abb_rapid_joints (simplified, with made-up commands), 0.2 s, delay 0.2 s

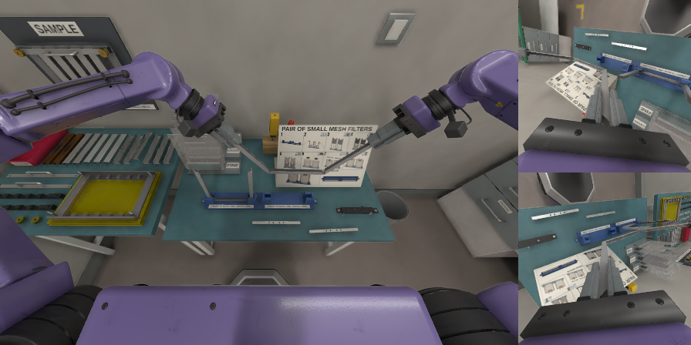R joints 155 69 31 97 -8 -98 45, 471 -325 1103, 1 56 -83, 0 83 56, 14. L joints 125 50 68 107 -24 -72 67, 471 75 1107, 0 -59 -81, 0 81 -59, 15. Torso joints 743. Base. Head 0 55. Camera 122 0 1449, 57 0 -82, 0 -100 0
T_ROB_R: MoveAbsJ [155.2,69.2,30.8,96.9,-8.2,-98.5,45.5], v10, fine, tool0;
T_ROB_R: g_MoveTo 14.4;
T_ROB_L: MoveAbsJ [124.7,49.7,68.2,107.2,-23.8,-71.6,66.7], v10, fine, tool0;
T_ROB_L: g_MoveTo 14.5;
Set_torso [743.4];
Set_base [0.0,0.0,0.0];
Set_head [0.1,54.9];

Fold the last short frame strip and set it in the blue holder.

T_ROB_R: MoveAbsJ [151.8,58.1,31.2,106.5,-22.2,-86.4,52.3], v300, fine, tool0;
T_ROB_R: g_MoveTo 0.0;
T_ROB_L: MoveAbsJ [127.7,29.3,62.5,101.7,-29.1,-73.8,78.6], v500, fine, tool0;
T_ROB_L: g_MoveTo 0.4;
Set_base [-0.1,0.0,0.0];
Set_head [0.0,54.9];
